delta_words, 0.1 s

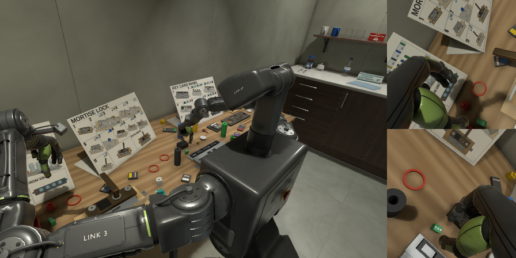R 5 611 933, 17 98 -12, -83 21 52, 14, tips 15 26 125, 15 66 125, 6 43 74, -10 40 66, -21 39 59. L -422 466 518, 2 100 -8, 20 -9 -98, 57, tips 15 -10 124, 24 -81 126, 6 -83 125, -10 -40 67, -21 -40 60. Base. Camera 703, 3 50 87, 100 -7 0

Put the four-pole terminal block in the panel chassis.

R down 12 tipaway 0t500500500i500500500m500500499r500500500l500500499 L left 14 down 39 near 15 tipnear 2 cw 15 close 20t500490500i500512500m500512500r500500500l500501501 B500500500
